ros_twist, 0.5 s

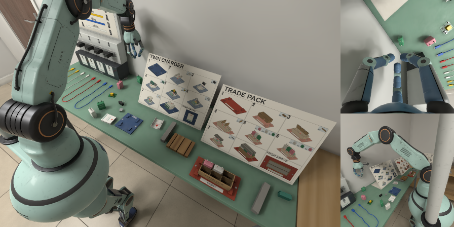R 624 152 1056, 11 -4 -99, -44 89 -8, 16, tips 0 -16 147, 14 8 147, -14 8 147. Base. Camera -69 -494 1537, 59 34 -73, 52 -86 2

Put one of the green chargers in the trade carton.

twist: {linear: {x: 0.018, y: 0.034, z: -0.170}, angular: {x: 0.00, y: -0.03, z: 0.51}}
gripper: {position: 0.016}
thumb: {thumb_x: 0.000, thumb_y: 0.000, thumb_z: 0.000}
index: {index_x: 0.000, index_y: 0.000, index_z: 0.000}
middle: {middle_x: 0.000, middle_y: 0.000, middle_z: 0.000}
cmd_vel: {linear: {x: 0.000, y: 0.000}, angular: {z: 0.000}}
